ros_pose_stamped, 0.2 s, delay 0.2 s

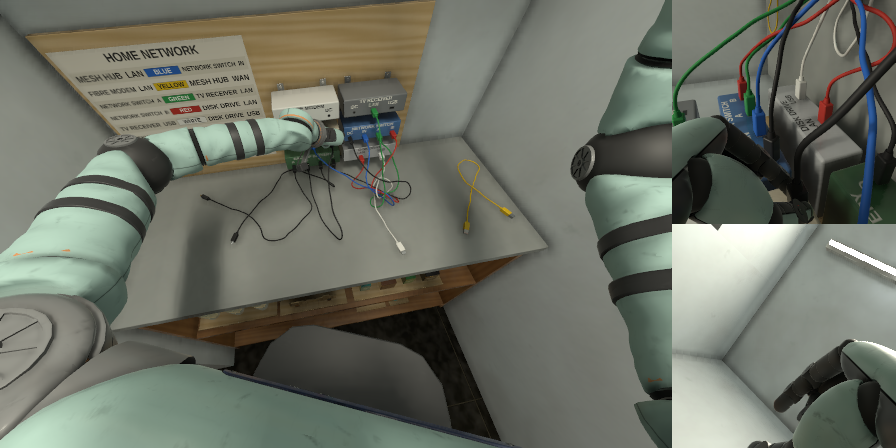R 474 -49 812, 60 71 37, -62 13 77, 16, tips 13 20 104, 12 60 105, 6 36 63. L 674 154 150, 65 28 -70, -39 92 1, 0, tips 13 -31 104, 13 -50 105, 6 -37 53. Base. Head 12 51. Camera 117 14 580, 53 13 -84, 20 -98 -2
right_pose: {position: {x: 0.4736, y: -0.0495, z: 0.8122}, orientation: {x: 0.033, y: 0.562, z: 0.659, w: 0.500}}
right_gripper: {position: 0.0160}
right_thumb: {thumb_x: 0.0131, thumb_y: 0.0195, thumb_z: 0.1041}
right_index: {index_x: 0.0124, index_y: 0.0598, index_z: 0.1052}
right_middle: {middle_x: 0.0057, middle_y: 0.0365, middle_z: 0.0625}
left_pose: {position: {x: 0.6740, y: 0.1543, z: 0.1499}, orientation: {x: -0.184, y: 0.904, z: 0.080, w: 0.377}}
left_gripper: {position: 0.0000}
left_thumb: {thumb_x: 0.0133, thumb_y: -0.0314, thumb_z: 0.1041}
left_index: {index_x: 0.0131, index_y: -0.0498, index_z: 0.1047}
left_middle: {middle_x: 0.0057, middle_y: -0.0374, middle_z: 0.0529}
base: {forward: 0.0000, left: 0.0000, turn_left: 0.000}
head: {pan: 0.204, tilt: 0.890}

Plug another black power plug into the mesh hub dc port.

right_pose: {position: {x: 0.4748, y: -0.0483, z: 0.8119}, orientation: {x: 0.033, y: 0.563, z: 0.658, w: 0.499}}
right_gripper: {position: 0.0161}
right_thumb: {thumb_x: 0.0136, thumb_y: 0.0192, thumb_z: 0.1041}
right_index: {index_x: 0.0122, index_y: 0.0600, index_z: 0.1051}
right_middle: {middle_x: 0.0056, middle_y: 0.0366, middle_z: 0.0620}
left_pose: {position: {x: 0.6801, y: 0.1582, z: 0.1462}, orientation: {x: -0.185, y: 0.903, z: 0.081, w: 0.379}}
left_thumb: {thumb_x: 0.0143, thumb_y: -0.0539, thumb_z: 0.0940}
left_index: {index_x: 0.0171, index_y: -0.0283, index_z: 0.0947}
left_middle: {middle_x: 0.0056, middle_y: -0.0375, middle_z: 0.0527}
